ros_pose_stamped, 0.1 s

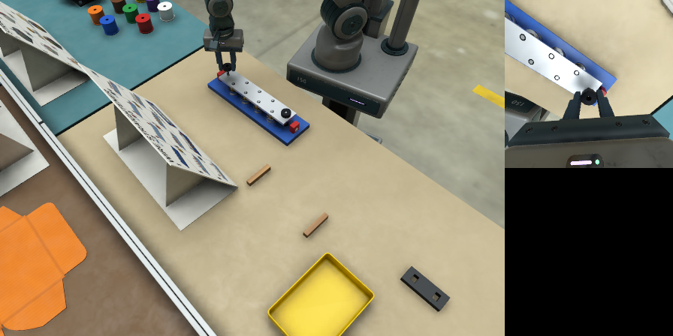R 326 -254 88, 0 1 -100, 44 -90 -1, 29. Base. Camera 1035 323 883, -45 -32 -83, -53 85 -4
pose: {position: {x: 0.3258, y: -0.2541, z: 0.0884}, orientation: {x: -0.974, y: -0.227, z: -0.002, w: 0.004}}
gripper: {position: 0.0289}
base: {forward: 0.0000, left: 0.0000, turn_left: 0.000}

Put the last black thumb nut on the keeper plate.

pose: {position: {x: 0.3270, y: -0.2535, z: 0.0837}, orientation: {x: -0.974, y: -0.227, z: -0.002, w: 0.005}}
gripper: {position: 0.0002}
